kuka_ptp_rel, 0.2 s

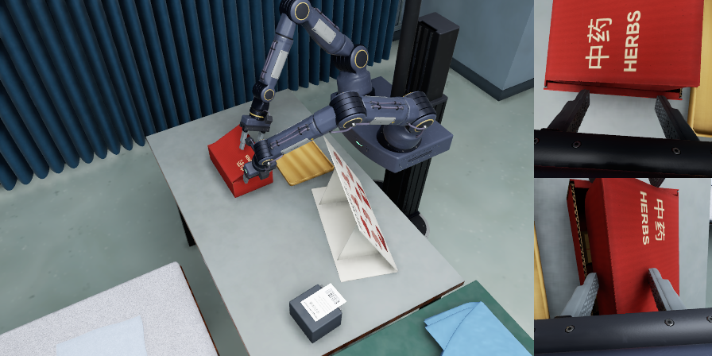R joints -11 43 -11 104 -4 8 -89, 560 -130 896, 44 21 -87, 89 1 45, 60. L joints -5 65 8 67 -2 47 -80, 595 0 865, 1 -44 -90, -100 -1 0, 79. Torso joints 541. Base. Camera 1046 1159 2132, -27 -64 -72, -89 44 -6

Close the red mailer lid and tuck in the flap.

R: PTP_REL {A1 -0.50, A2 -0.01, A3 -0.47, A4 0.59, A5 -0.10, A6 -1.08, A7 0.18}
R: GRIP(60.0)
L: GRIP(79.7)
